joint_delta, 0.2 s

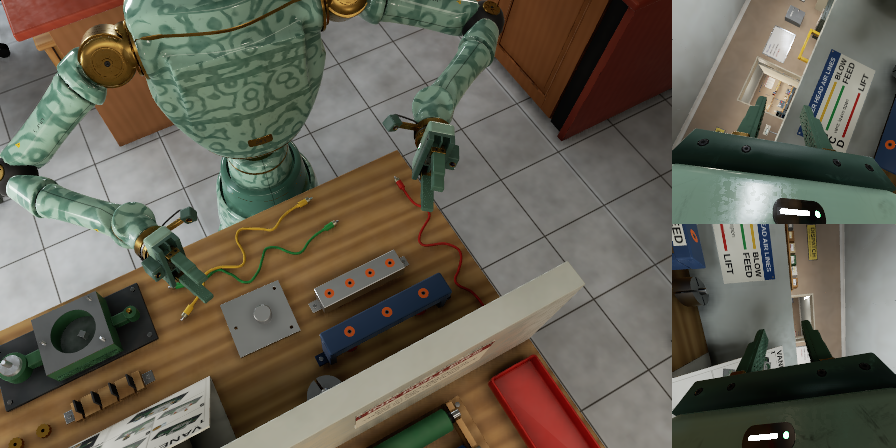R joints 35 61 -46 124 -34 -26 8, 541 -197 257, 87 48 13, -19 8 98, 48. L joints 54 69 -51 127 -9 -31 18, 555 226 348, 89 -43 14, 5 -21 -98, 48. Torso joints 348. Base. Camera 961 -78 1185, -44 14 -89, 34 94 -2

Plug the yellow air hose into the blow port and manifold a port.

R562518419505630426421500 L550463424499643412444500 B500500500
